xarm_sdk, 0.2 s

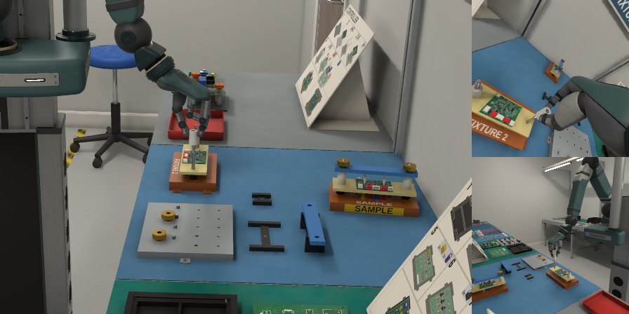R 167 428 130, 2 6 -100, 27 96 6, 5, tips 15 32 124, 16 59 126, 7 45 63. Base. Camera 1730 308 679, -92 13 -36, 12 99 4
arm.set_servo_cartesian([167.2, 428.4, 129.7, 176.3, 0.1, 164.2])
arm.set_gripper_position(40)
arm.move_thumb(15.3, 32.1, 124.3)
arm.move_index(16.1, 58.5, 125.6)
arm.move_middle(6.6, 44.8, 62.8)
base.move(0.0, 0.0, 0.0)

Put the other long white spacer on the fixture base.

arm.set_servo_cartesian([168.0, 429.7, 119.5, 176.3, 0.0, 164.2])
arm.set_gripper_position(0)
arm.move_thumb(16.0, 43.9, 120.6)
arm.move_index(17.6, 47.2, 121.8)
arm.move_middle(6.6, 44.8, 62.7)
